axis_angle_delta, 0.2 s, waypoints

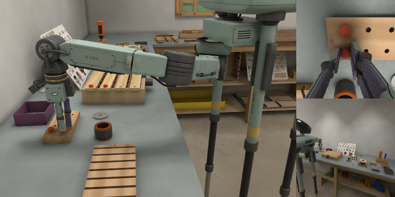R 816 96 52, 0 -1 -100, -27 -96 1, 20. Base. Camera 794 921 455, -28 -88 -38, -95 31 -1

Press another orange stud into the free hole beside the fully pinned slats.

position: 0.0 0.0 0.0; gripper: 0.0
base: 0.0 0.0 0.0
